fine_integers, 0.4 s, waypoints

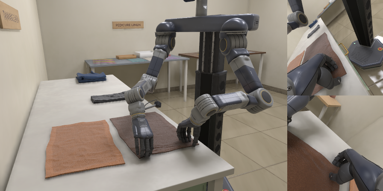R 591 100 817, 4 -3 -100, 43 90 -1, 28, tips 15 25 125, 21 68 125, 4 69 125, -12 69 121, -28 70 109. L 396 194 817, 0 0 -100, 42 91 0, 27, tips 15 -26 124, 21 -68 125, 4 -68 125, -12 -68 122, -27 -71 109. Base. Camera 1175 675 1301, -68 -67 -28, -70 72 -3
59075,9996,81702,6795,30167,-264,2837,1491,2495,12500,2089,6800,12550,429,6864,12502,-1222,6920,12126,-2794,6976,10908,39597,19397,81663,-6823,-30652,14,2721,1512,-2557,12433,2112,-6774,12519,414,-6783,12500,-1220,-6794,12154,-2746,-7127,10934,0,0,0

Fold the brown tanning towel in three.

58785,9433,81302,6842,30139,-86,1404,1491,3195,12400,2090,5857,12561,430,6122,12507,-1222,6275,12128,-2707,6165,10912,39450,18974,81463,-6929,-30667,4,1571,1515,-3161,12437,2109,-6124,12522,415,-6035,12504,-1220,-5986,12159,-2755,-6303,10938,63,-5,3
